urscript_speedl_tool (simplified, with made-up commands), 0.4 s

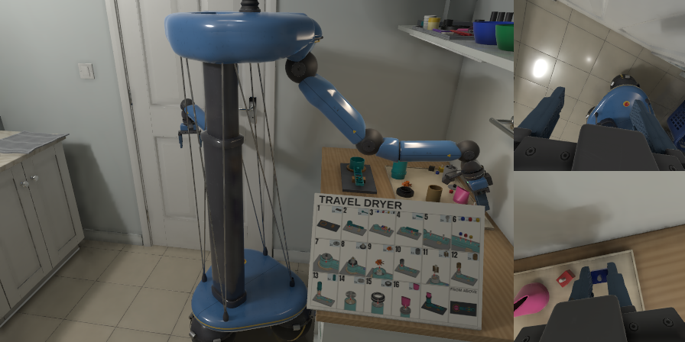R 808 661 1138, 43 90 -8, -20 0 -98, 23. L -367 717 1900, 0 100 0, 100 0 9, 94. Base. Camera 1547, 0 42 91, 100 0 0

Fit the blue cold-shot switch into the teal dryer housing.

right: speedl(in_tool([-0.099, -0.097, -0.143, 0.17, 0.01, -0.35]), a=5)
right: rq_move(254)
left: speedl(in_tool([0.000, 0.000, 0.000, 0.00, 0.00, 0.00]), a=5)
left: rq_move(0)
set_base([0.000, 0.000, 0.000])
